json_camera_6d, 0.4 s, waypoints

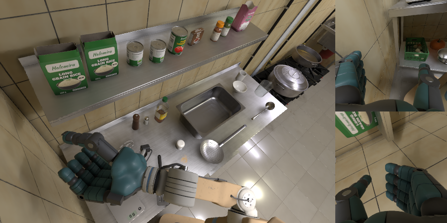R -227 128 461, -97 -17 16, -8 89 46, 42, tips 0 -72 180, 43 -5 172, 14 -5 172, -14 -5 172, -43 -5 172. L -48 1033 962, -79 -28 55, 61 -49 62, 156, tips 0 97 180, 43 -93 183, 14 -93 183, -14 -93 183, -43 -93 183. Camera 2130, 18 -55 -81
{"right": {"position": [-0.227, 0.128, 0.461], "rotation": [0.216, -0.431, 0.876, -0.084, 0.886, 0.457], "gripper": 0.042, "thumb": [0.000, -0.072, 0.180], "index": [0.043, -0.005, 0.172], "middle": [0.014, -0.005, 0.172], "ring": [-0.014, -0.005, 0.172], "little": [-0.043, -0.005, 0.172]}, "left": {"position": [-0.048, 1.033, 0.962], "rotation": [-0.094, -0.825, -0.557, 0.609, -0.491, 0.624], "gripper": 0.156, "thumb": [0.000, 0.097, 0.180], "index": [0.043, -0.093, 0.183], "middle": [0.014, -0.093, 0.183], "ring": [-0.014, -0.093, 0.183], "little": [-0.043, -0.093, 0.183]}}

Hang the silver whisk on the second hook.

{"right": {"position": [-0.286, 0.159, 0.564], "rotation": [0.344, -0.421, 0.839, 0.118, 0.906, 0.406], "gripper": 0.042, "thumb": [0.000, -0.072, 0.180], "index": [0.043, -0.004, 0.172], "middle": [0.014, -0.004, 0.172], "ring": [-0.014, -0.004, 0.172], "little": [-0.043, -0.004, 0.172]}, "left": {"position": [-0.048, 1.033, 0.962], "rotation": [-0.092, -0.826, -0.557, 0.608, -0.489, 0.625], "gripper": 0.156, "thumb": [0.000, 0.097, 0.180], "index": [0.043, -0.093, 0.183], "middle": [0.014, -0.093, 0.183], "ring": [-0.014, -0.093, 0.183], "little": [-0.043, -0.093, 0.183]}}
